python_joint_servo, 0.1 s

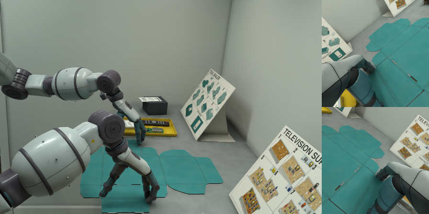R joints 29 26 -18 108 21 -89 24, 637 -223 854, -18 1 -98, 98 0 -18, 119, tips 21 -14 152, 30 130 154, 7 129 154. L joints 41 35 -33 98 37 -77 17, 695 211 852, -16 5 -99, -95 27 17, 119, tips 21 14 152, 30 -130 153, 7 -130 155. Torso joints 544. Base. Camera 461 -1100 1439, 27 91 -31, 96 -26 8
right.servo_j([0.498, 0.445, -0.309, 1.881, 0.360, -1.549, 0.412])
right.gripper.move(0.119)
right.move_thumb(0.021, -0.014, 0.152)
right.move_index(0.030, 0.130, 0.154)
right.move_middle(0.007, 0.129, 0.154)
left.servo_j([0.724, 0.604, -0.583, 1.703, 0.641, -1.341, 0.289])
left.gripper.move(0.119)
left.move_thumb(0.021, 0.014, 0.152)
left.move_index(0.030, -0.130, 0.153)
left.move_middle(0.007, -0.130, 0.155)
torso.move(0.544)
base.move(0.000, 0.000, 0.000)

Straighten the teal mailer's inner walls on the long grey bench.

right.servo_j([0.497, 0.445, -0.309, 1.883, 0.364, -1.566, 0.417])
right.move_middle(0.006, 0.128, 0.155)
left.servo_j([0.728, 0.600, -0.586, 1.694, 0.644, -1.346, 0.286])
left.move_index(0.030, -0.130, 0.154)
left.move_middle(0.007, -0.131, 0.155)
